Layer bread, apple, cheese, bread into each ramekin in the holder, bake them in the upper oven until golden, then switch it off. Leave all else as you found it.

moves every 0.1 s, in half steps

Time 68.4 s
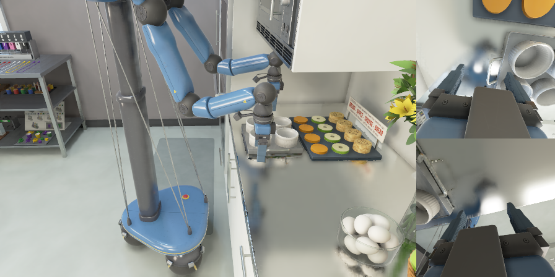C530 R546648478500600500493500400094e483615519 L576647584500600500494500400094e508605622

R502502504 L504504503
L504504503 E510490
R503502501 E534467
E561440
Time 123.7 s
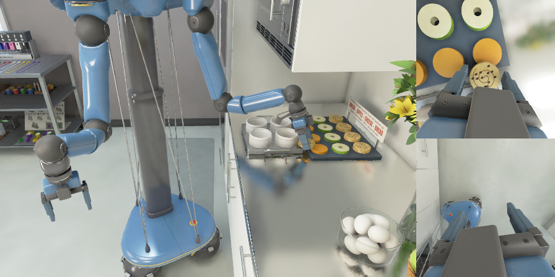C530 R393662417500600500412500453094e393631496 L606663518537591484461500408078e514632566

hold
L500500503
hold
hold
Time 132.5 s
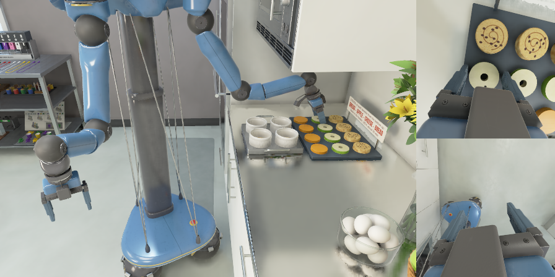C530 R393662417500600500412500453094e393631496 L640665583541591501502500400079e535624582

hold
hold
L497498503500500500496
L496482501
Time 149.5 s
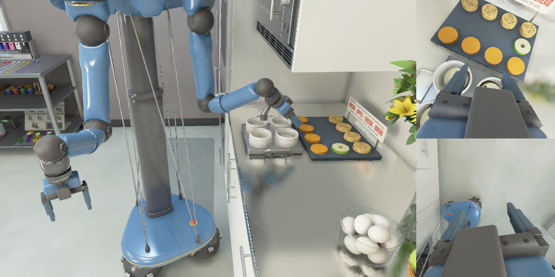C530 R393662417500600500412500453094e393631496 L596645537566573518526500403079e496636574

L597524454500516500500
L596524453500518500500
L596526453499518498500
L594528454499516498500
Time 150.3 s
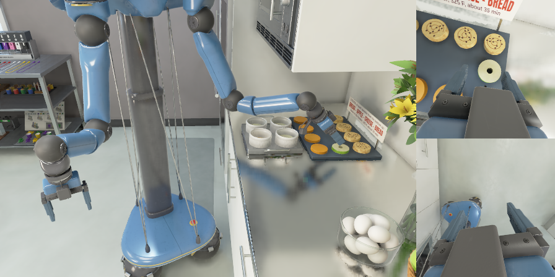C530 R393662417500600500412500453094e393631496 L636655517568573504505500400079e525627558

L543516477499510498500
L522510489
hold
hold
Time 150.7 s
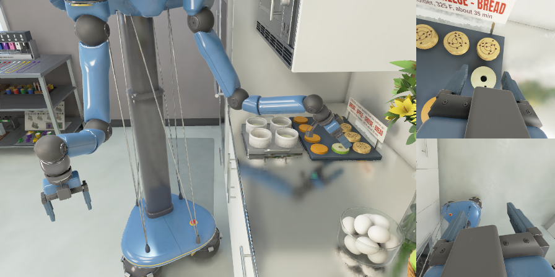C530 R393662417500600500412500453094e393631496 L641657514569573501502500400079e530624556

hold
hold
hold
L498502501
hold
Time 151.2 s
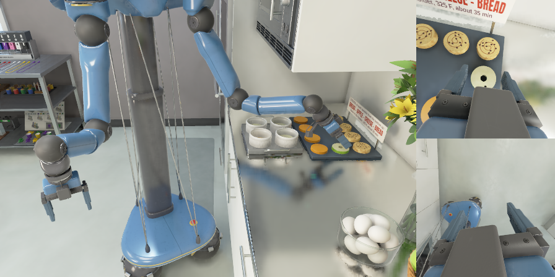C530 R393662417500600500412500453094e393631496 L641657514569573501501500400079e530624556

L498500501
hold
hold
hold
L498516504
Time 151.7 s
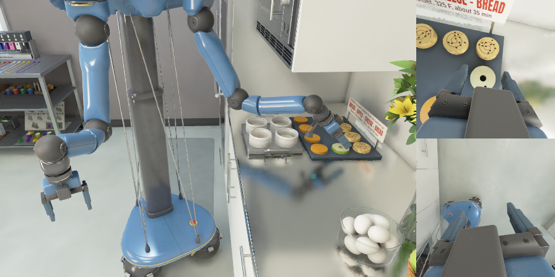C530 R393662417500600500412500453094e393631496 L641657514569573501501500400079e530624556

L498532504
L498536504
L498528504
L498516504
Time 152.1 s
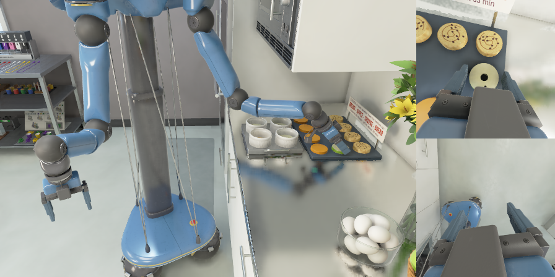C530 R393662417500600500412500453094e393631496 L641664514569573501501500400079e529624556

hold
hold
L497498503500500500486
hold
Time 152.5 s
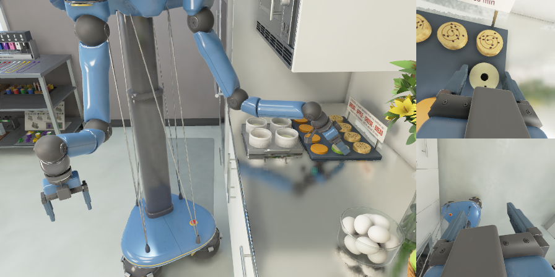C530 R393662417500600500412500453094e393631496 L641664514569573501501500400079e529624556

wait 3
L498500504500500500496
hold
hold
L498498504
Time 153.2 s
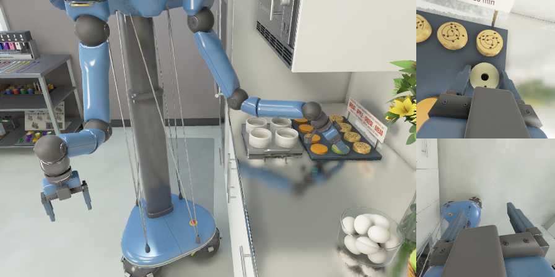C530 R393662417500600500412500453094e393631496 L641664514569573501501500400066e529624556

L495484504
L490468503
L470460504
L448460509
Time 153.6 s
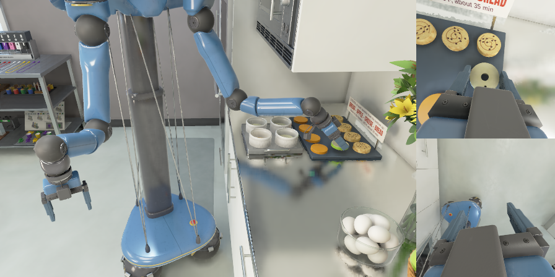C530 R393662417500600500412500453094e393631496 L639660514569573501501500400066e527625557

L429464511
L416466514
L405470516
L399476518
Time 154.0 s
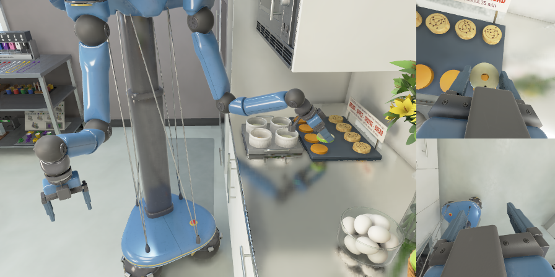C530 R393662417500600500411500453094e393631496 L621651516569573501501500400066e515631562

L393480518
L392484519
L390488520
L388494522
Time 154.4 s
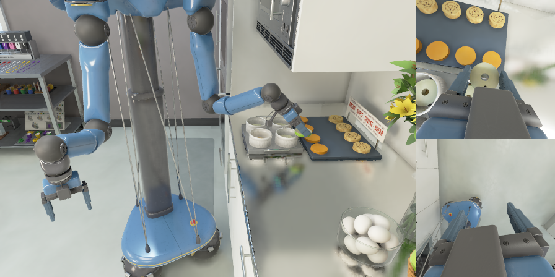C530 R393662417500600500412500453094e393631496 L597646520569573501501500400066e499636571

L390498520
L393500521
L397502520
L404506519
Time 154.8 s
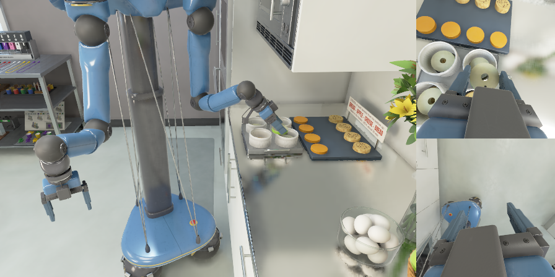C530 R393662417500600500412500453094e393630496 L574646524569573501501500400066e486637583

L417512516
L432518515
L450524512
L469526507
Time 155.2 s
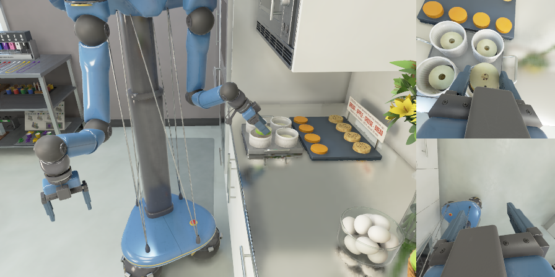C530 R393662417500600500412500453094e393630496 L559648526569573501501500400066e481635594

L485520504
hold
hold
hold
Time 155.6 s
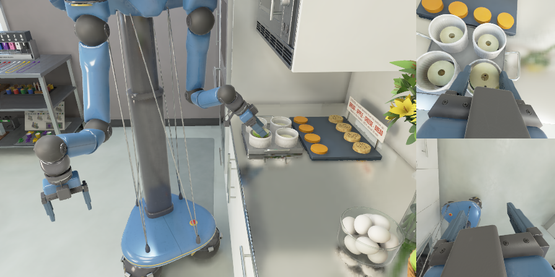C530 R393662417500600500412500453094e393630496 L558651527569573501501500400066e480635596

L500502503500500500512
hold
hold
hold
hold
